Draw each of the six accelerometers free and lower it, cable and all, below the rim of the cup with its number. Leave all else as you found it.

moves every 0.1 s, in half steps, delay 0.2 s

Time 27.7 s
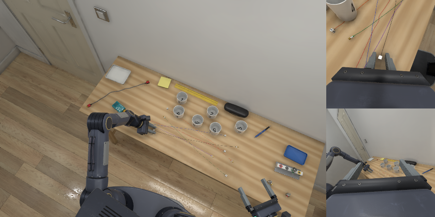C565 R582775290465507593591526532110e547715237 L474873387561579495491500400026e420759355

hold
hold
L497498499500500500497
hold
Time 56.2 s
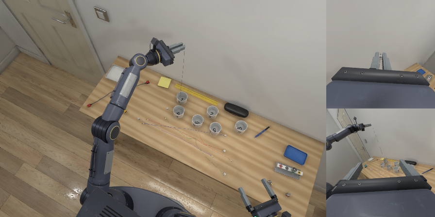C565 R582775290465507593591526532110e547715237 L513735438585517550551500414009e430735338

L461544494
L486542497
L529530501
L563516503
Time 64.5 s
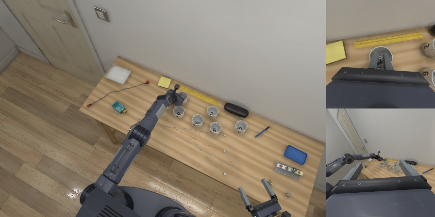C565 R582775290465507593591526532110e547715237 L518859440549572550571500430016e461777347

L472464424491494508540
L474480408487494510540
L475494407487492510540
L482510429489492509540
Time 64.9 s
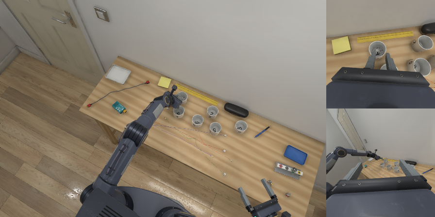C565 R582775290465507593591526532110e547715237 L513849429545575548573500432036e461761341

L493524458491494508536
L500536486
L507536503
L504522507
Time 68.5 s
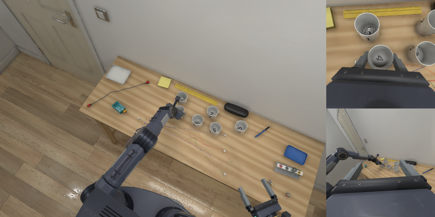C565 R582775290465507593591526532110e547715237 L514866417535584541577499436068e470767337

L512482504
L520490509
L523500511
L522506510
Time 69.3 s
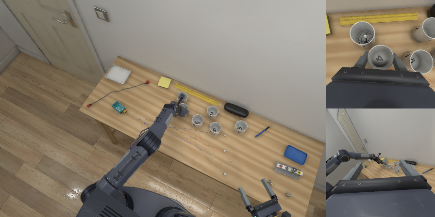C565 R582775290465507593591526532110e547715237 L520866420535584541577499436068e474773335

L497500499
hold
hold
hold
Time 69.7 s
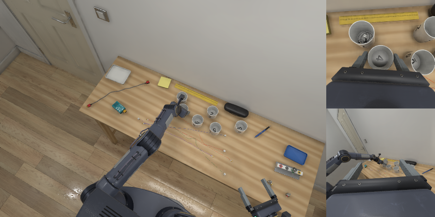C565 R582775290465507593591526532110e547715237 L520866420535584542577500436089e474774335

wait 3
R494514518495500496482 L493476493
R490532541490498492500 L487450487
R486548561486496490500 L480428482500502500500
R485556571484496489500 L470422478498504501500
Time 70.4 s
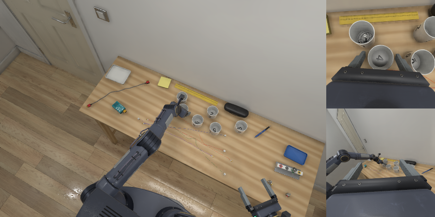C565 R582776292465509593591526532110e547715237 L520865420535584542577500436088e473772335

R485562578482496485500 L453424477500508500500
R483566583481496484500 L432432478502514499500e442416498
R483568586478496483500 L415442477501518497500
R485566582479496485500 L411450478501520497500
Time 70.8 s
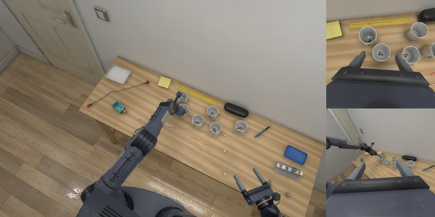C565 R580790309463524590592521532092e553718239 L512848415537583541574500433088e465750332

R485566582481496484500 L409452479501522497500
R486568584480498482500 L406454478502522499500
R486568584478498483500 L402460478502520499500
R487564581479496485500 L404468477499516498500
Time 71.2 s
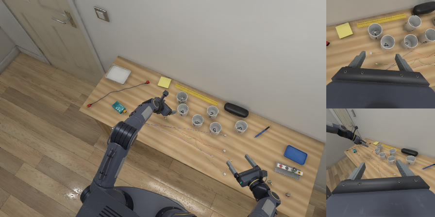C565 R576805328463541584593515533092e561723244 L493837411545582536563500422088e443736334

R487566581481496484500 L399476478499514498500
R488566583481496484500 L396482477499512498500
R487564581481496484500 L396484477499512498500
R488566583480496482500 L394484476500512500500
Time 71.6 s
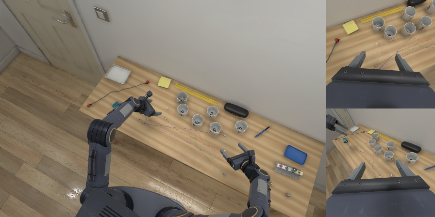C565 R574818344466555576593511534092e568728252 L475831407549581531554500416088e429730333

R487566581480498482500 L396484477502512499500
R488564580481498484500 L399484478501512497500
R488564580482496485500 L398482476499512498500
R488566580482496485500 L395484475500512500500
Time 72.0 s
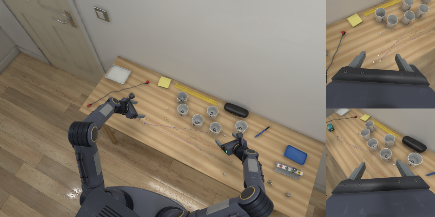C565 R572832362470569566593505537092e571736270 L453827402552581528547500412088e413725330

R488566571483498487500 L395484475500512500500
R489564558489498490500 L396484477499512498500
R491554539494500494500 L401482477501512497500
R494542520 L403482476502512499500
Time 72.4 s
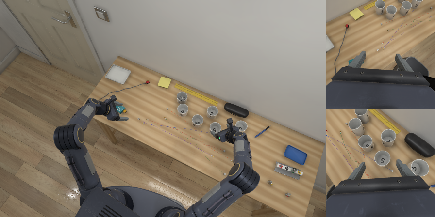C565 R569846379476580555592501539092e565745293 L431824397555580523539500408088e402724326

R495522508 L397482474502512499500
R500506500 L400484475500512500500
L406486478500510500500
L417486481499510498500
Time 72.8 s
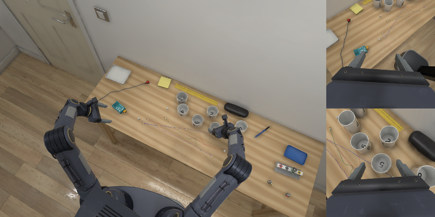C565 R568856385477582552592500539092e563752301 L410820393558579519530500405088e393724323

L433488483499508498500
L455492488500506500500
L477496493
L493498497
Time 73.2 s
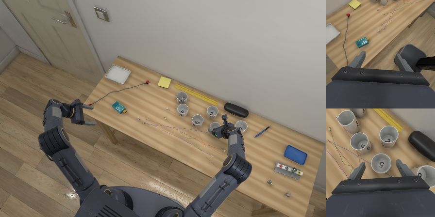C565 R568856385478582552592500539092e563752301 L392818389560579514523500403088e388727324

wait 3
L501498497
R500496496 L502498496
hold
L503498498
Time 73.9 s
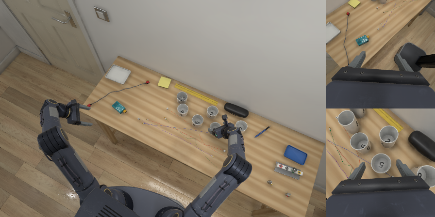C565 R568856385478582552592500539092e564752301 L389817388560579513522500402088e387727324

hold
hold
R498516504500500500497
R495534510499500498500
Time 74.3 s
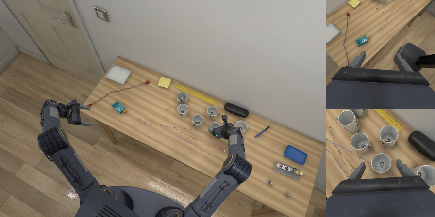C565 R568855384478582552592500539092e564751301 L389817388560579513522500402088e387727324

R496540512496500498500
R495536510
R495526508497500499500
R496520505
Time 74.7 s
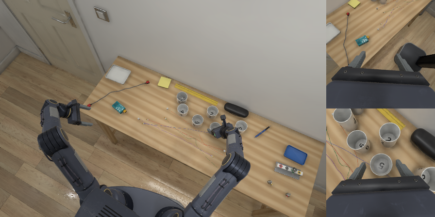C565 R567862387478583551592500539089e563757305 L389817388560579513522500402088e387727324

hold
R500502500
hold
R501498497500500500497
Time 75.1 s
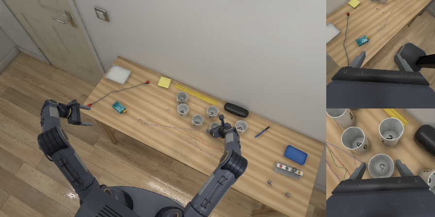C565 R566866388479584550592500539089e562760307 L389817388560579513522500402088e387727324

R501498497
hold
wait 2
R499498498500500500497
hold
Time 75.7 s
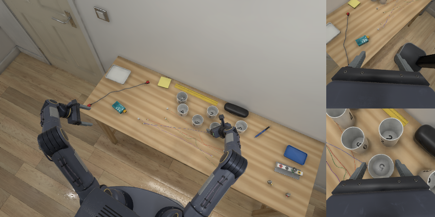C565 R566866388479584550592500539086e562760307 L389817388560579513522500402088e387727324

R501498497500500500497
hold
R502498499502500499497
hold
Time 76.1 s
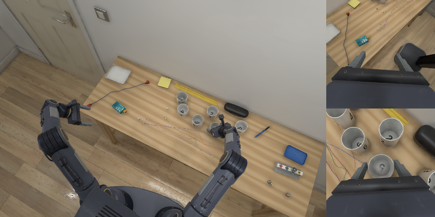C565 R566866388479584550592500539080e562760307 L389817388560579513522500402088e387727324

R499498498500500500497
hold
R499500498500500500497
R501500497
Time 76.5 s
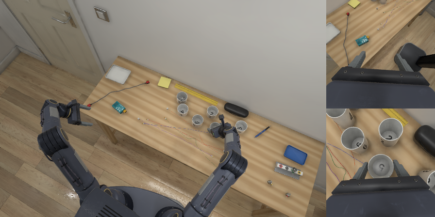C565 R566866388479584550592500539074e562760307 L389817388560579513522500402088e387727324

R501498497500500500497
hold
R499498498500500500497
hold
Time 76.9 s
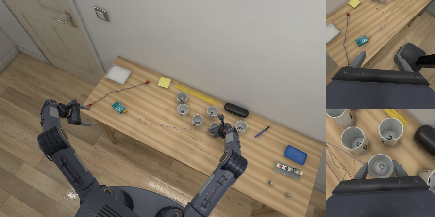C565 R566866388479584550592500539069e562760307 L389817388560579513522500402088e387727324

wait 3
R502490499
R503482501
R504482507
R507488515
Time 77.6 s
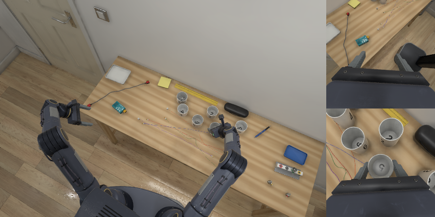C565 R566866388479584550592500539068e562759307 L389817388560579513522500402088e387727324

R506500517
R503506517
R502512511
R502510503
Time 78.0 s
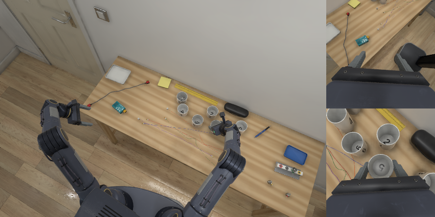C565 R567863391479584550592500539068e560759308 L389817388560579513522500402088e387727324

R502508499
R502504499501500502520
hold
hold
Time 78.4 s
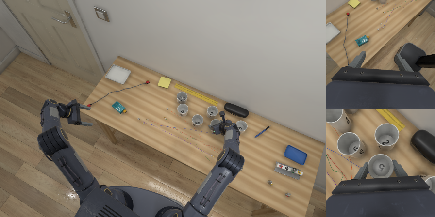C565 R568866393479584550592500539068e560762310 L389817388560579513522500402088e387727324

hold
hold
hold
hold
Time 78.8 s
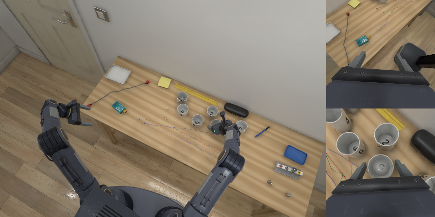C565 R568866393478584550592500539088e561763310 L389817388560579513522500402088e387727324

hold
R502478492e504486491
R505456485e505468481
R510436478
R512430474499496498500
R519440474499488498500
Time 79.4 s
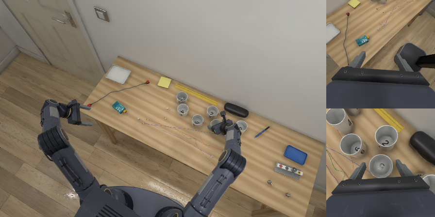C565 R568860391478584550592500539088e561756306 L389817388560579513522500402088e387727324

R524458474499480498460
R529482475499472498460
R532498476497468499460
R531508474497468499500
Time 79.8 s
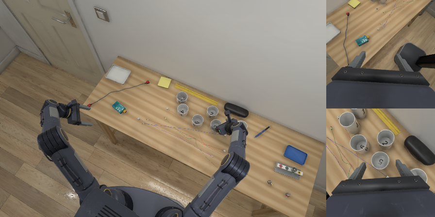C565 R572850386475584548589499546088e562751302 L389817388560579513522500402088e387727324

R531512474498468497460
R534512475498466497463
R532512476497466499500
R534514475497466499500
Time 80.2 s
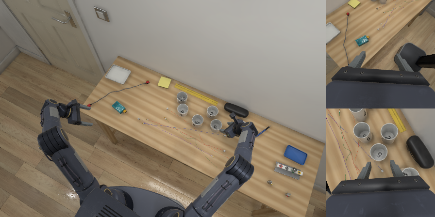C565 R580851381465586538573499569048e568759301 L389817388560579513522500402088e387727324

R533516473498466497500
R527520476498468497500
R522526479499472498500
R508540490499482498500
